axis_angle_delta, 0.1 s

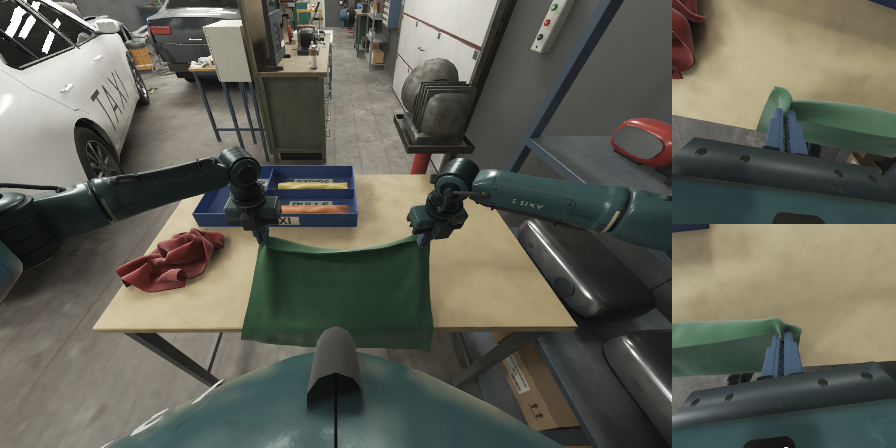R 511 -220 167, 16 0 -99, 15 -99 3, 3. L 515 182 171, 2 0 -100, 0 -100 0, 5. Base. Head 0 45. Camera 111 0 627, 71 0 -71, 0 -100 0

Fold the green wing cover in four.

right position: 3.3 0.0 -0.5; rotation: 0.00 -0.99 -0.16 3.0; gripper: 0.2
left position: 3.3 0.0 -0.5; rotation: 0.00 -1.00 0.00 3.0; gripper: 0.3
base: 0.0 0.0 0.0
